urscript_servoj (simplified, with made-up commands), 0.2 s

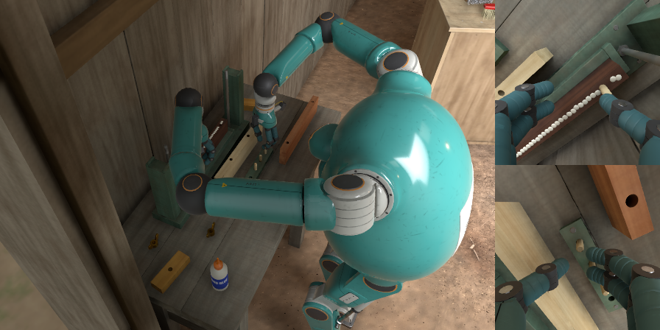R joints 79 58 -76 118 -102 81 103, 392 -152 80, 1 0 -100, -90 43 -1, 18, tips 0 -18 146, 12 17 147, -12 17 147. L joints 87 37 -65 83 -100 92 107, 521 68 143, 2 0 -100, 71 71 2, 48, tips 0 32 145, 12 -33 147, -12 -33 147. Torso joints 469. Base. Camera -11 824 1162, 28 -60 -75, -91 -42 0
right: servoj([1.3865, 1.0100, -1.3263, 2.0524, -1.7738, 1.4085, 1.8011])
right: rq_move(219)
right: set_thumb([0.000, -0.018, 0.146])
right: set_index([0.012, 0.017, 0.147])
right: set_middle([-0.012, 0.017, 0.147])
left: servoj([1.5247, 0.6430, -1.1367, 1.4432, -1.7369, 1.6118, 1.8762])
left: rq_move(158)
left: set_thumb([0.000, 0.032, 0.145])
left: set_index([0.012, -0.033, 0.147])
left: set_middle([-0.012, -0.033, 0.147])
set_torso([0.469])
set_base([0.000, 0.000, 0.0000])

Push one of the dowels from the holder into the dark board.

right: servoj([1.3860, 1.0091, -1.3267, 2.0499, -1.7733, 1.4081, 1.7992])
right: set_index([0.012, 0.017, 0.146])
right: set_middle([-0.012, 0.017, 0.146])
left: servoj([1.5102, 0.6431, -1.1334, 1.4387, -1.7255, 1.6027, 1.8600])
left: rq_move(156)
left: set_thumb([0.000, 0.033, 0.145])
set_base([0.000, 0.000, 0.0001])
